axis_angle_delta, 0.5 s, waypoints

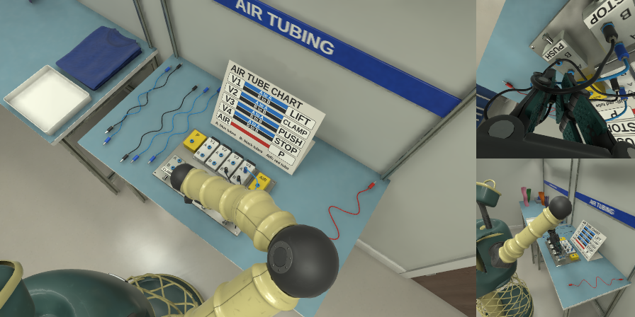R 546 -214 142, 13 -48 -87, 96 26 0, 12. Base. Camera 255 -377 1191, 40 17 -90, 38 -93 0

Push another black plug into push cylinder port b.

position: 0.0 0.0 -3.3; rotation: 0.22 -0.95 -0.22 0.5; gripper: 0.0
base: 0.0 0.0 0.0
